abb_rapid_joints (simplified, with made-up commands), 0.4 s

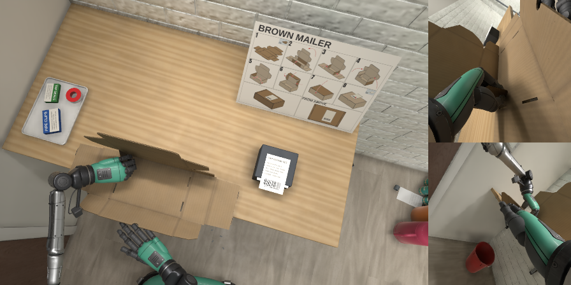R joints 28 20 -63 105 11 -30 15, 408 157 814, 32 40 -86, 44 74 51, 30, tips 56 104 75, 27 144 97, 4 153 102, -17 144 98, -38 118 90. L joints 45 23 -4 63 71 -79 -93, 632 244 868, 40 -16 -90, -14 96 -24, 0, tips 13 -37 122, 21 -52 126, 4 -50 123, -12 -57 121, -27 -63 109. Torso joints 258. Base. Camera 504 -63 1874, 25 4 -97, 15 -99 0
T_ROB_R: MoveAbsJ [28.4,20.2,-63.4,104.6,11.4,-29.6,15.0], v10, fine, tool0;
T_ROB_R: g_MoveTo 29.9;
T_ROB_R: Set_thumb [55.6,103.6,74.6];
T_ROB_R: Set_index [26.7,143.6,96.8];
T_ROB_R: Set_middle [4.3,153.5,101.7];
T_ROB_R: Set_ring [-17.3,144.3,98.3];
T_ROB_R: Set_little [-37.8,118.1,90.4];
T_ROB_L: MoveAbsJ [44.5,22.7,-4.2,63.3,70.8,-78.9,-92.7], v10, fine, tool0;
T_ROB_L: g_MoveTo 0.0;
T_ROB_L: Set_thumb [13.4,-37.2,122.3];
T_ROB_L: Set_index [21.2,-52.3,126.2];
T_ROB_L: Set_middle [4.0,-50.2,123.2];
T_ROB_L: Set_ring [-12.2,-57.5,120.8];
T_ROB_L: Set_little [-27.2,-63.0,109.1];
Set_torso [257.6];
Set_base [0.0,0.0,0.0];

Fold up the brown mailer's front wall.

T_ROB_R: MoveAbsJ [44.3,18.4,-63.7,102.7,32.0,-47.5,13.4], v200, fine, tool0;
T_ROB_R: g_MoveTo 29.5;
T_ROB_R: Set_thumb [56.3,103.7,74.7];
T_ROB_R: Set_index [26.7,143.0,97.4];
T_ROB_R: Set_middle [4.3,153.0,102.2];
T_ROB_R: Set_ring [-17.6,144.2,97.8];
T_ROB_R: Set_little [-41.1,122.5,84.7];
T_ROB_L: MoveAbsJ [45.2,22.1,-4.6,59.8,70.8,-78.5,-95.1], v40, fine, tool0;
T_ROB_L: Set_thumb [16.6,-48.9,118.9];
T_ROB_L: Set_index [20.0,-40.1,122.1];
T_ROB_L: Set_middle [4.3,-48.5,122.5];
T_ROB_L: Set_ring [-12.2,-57.6,120.9];
T_ROB_L: Set_little [-27.1,-63.8,109.1];
Set_base [0.1,-0.1,0.0];
